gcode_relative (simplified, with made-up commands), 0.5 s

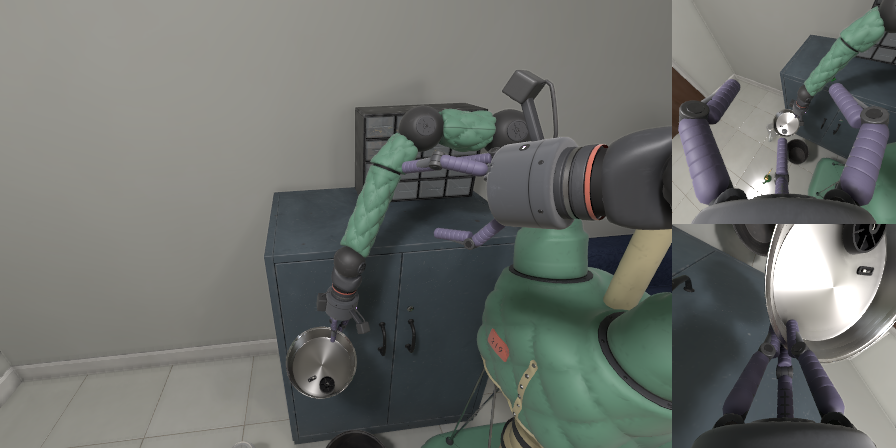R 541 -206 756, 17 0 -98, 50 86 9, 8. L 437 62 1284, 48 -82 -31, -75 -56 36, 102. Camera 607 418 1436, -11 -88 -47, -99 14 -2

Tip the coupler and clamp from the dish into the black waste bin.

T1 G91 G1 X1.7 Y-19.0 Z-95.0 A-17.0 B-1.3 C12.8 S0.6
